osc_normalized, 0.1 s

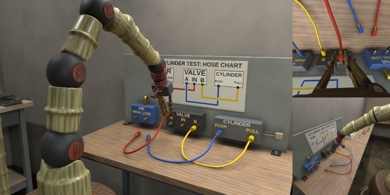R 668 -188 163, 43 -12 -90, 26 97 0, 21. Base. Camera -592 -462 513, 93 29 -21, 30 -96 -1

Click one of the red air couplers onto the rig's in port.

[0.004, -0.051, -0.118, 0.000, 0.000, 0.000, 0.81, 0.000, 0.000, 0.000]
